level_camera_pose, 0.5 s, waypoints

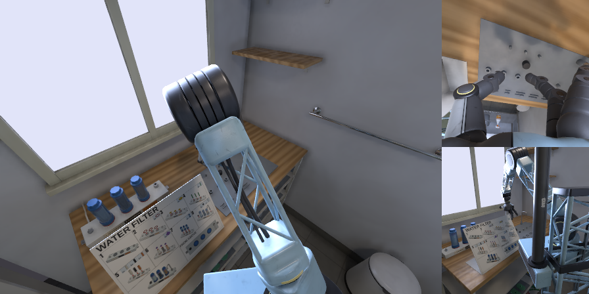R -64 663 680, 14 99 -1, 51 -6 86, 42, tips 0 -34 176, 30 122 160, 0 31 178, -30 124 157. Base. Camera 1636, 0 64 77, 100 0 0
R484666420514599499551494586042t500500500i500500500m500500500r500500500 B500500500

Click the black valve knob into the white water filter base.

R498687426515599499544494590042i500504497m500501500r500501500
